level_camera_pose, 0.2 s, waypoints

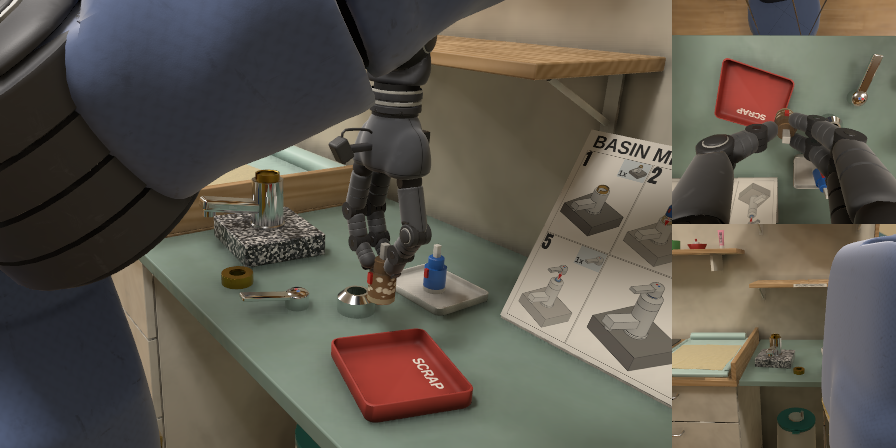R 70 303 739, -1 100 1, -51 -1 86, 13, tips 0 -19 176, 15 15 178, -15 17 178. Camera 439, 1 34 94, 100 -3 0
R517576435499600501449499586013t500500500i500500500m500500500

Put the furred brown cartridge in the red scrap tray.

R524586422500600500453500588000t500513495i500490496m500488496
